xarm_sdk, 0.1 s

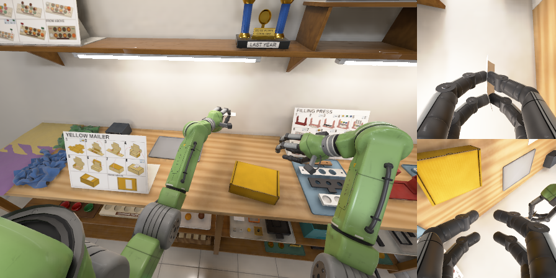R 574 -142 338, 48 52 -71, 2 80 60, 20, tips 19 -18 147, 18 18 146, -18 18 147, -18 -18 147. L 768 110 326, 93 -29 -21, -23 -4 -97, 0, tips 18 6 146, 18 -5 146, -18 -1 143, -18 11 147. Base. Camera 115 19 748, 72 19 -66, 26 -97 0
right.set_servo_cartesian([574.1, -142.4, 338.2, 139.6, 22.0, 160.8])
right.set_gripper_position(134)
right.move_thumb(18.6, -18.0, 146.6)
right.move_index(18.4, 17.9, 146.3)
right.move_middle(-18.4, 17.6, 146.6)
right.move_ring(-18.4, -17.8, 146.8)
left.set_servo_cartesian([767.9, 109.5, 326.4, -102.4, -5.9, -106.0])
left.set_gripper_position(0)
left.move_thumb(18.1, 5.7, 146.1)
left.move_index(18.4, -5.3, 146.4)
left.move_middle(-18.4, -1.2, 143.4)
left.move_ring(-18.4, 10.6, 146.8)
base.move(0.0, 0.0, 0.0)

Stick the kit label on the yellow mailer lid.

right.set_servo_cartesian([574.5, -142.3, 337.9, 139.6, 22.0, 160.8])
right.set_gripper_position(135)
right.move_thumb(18.6, -18.2, 146.8)
right.move_index(18.4, 18.1, 146.4)
right.move_middle(-18.4, 17.8, 146.6)
right.move_ring(-18.4, -17.9, 146.8)
left.set_servo_cartesian([768.4, 109.3, 325.9, -102.4, -5.9, -106.0])
left.move_thumb(17.7, -6.3, 140.1)
left.move_index(18.4, 12.8, 137.3)
left.move_middle(-17.4, 10.7, 136.5)
left.move_ring(-17.4, -0.6, 142.6)
base.move(0.7, -11.4, -0.1)
